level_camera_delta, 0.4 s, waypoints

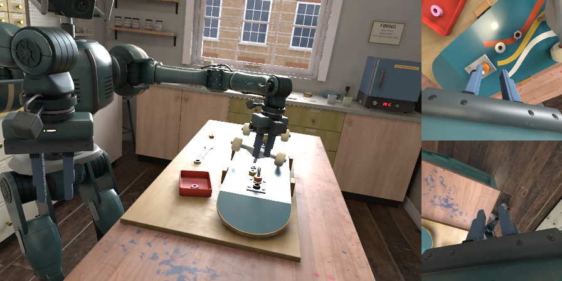R -214 254 431, 0 100 0, -93 0 -37, 26. L 191 337 906, -9 100 0, 87 8 49, 33. Base. Camera 492, 3 32 95, 100 -10 0

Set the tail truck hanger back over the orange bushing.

R500500500 L518501595494449520500 B500500500
